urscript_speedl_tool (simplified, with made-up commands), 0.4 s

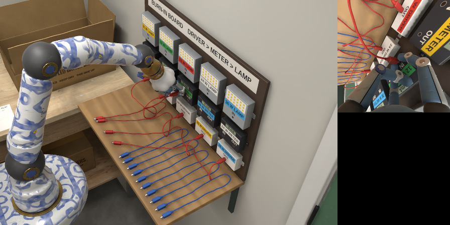R 42 895 1059, 45 84 30, 70 -54 46, 26, tips 0 29 102, 17 9 146, -12 8 146. Base. Camera 1053, 1 68 73, 100 -2 0

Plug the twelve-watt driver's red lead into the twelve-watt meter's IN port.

speedl(in_tool([-0.002, -0.008, -0.062, 0.19, 0.00, -0.68]), a=5)
rq_move(196)
set_thumb([0.000, 0.000, 0.000])
set_index([0.000, 0.000, 0.000])
set_middle([-0.020, -0.005, -0.006])
set_base([0.000, 0.000, 0.000])
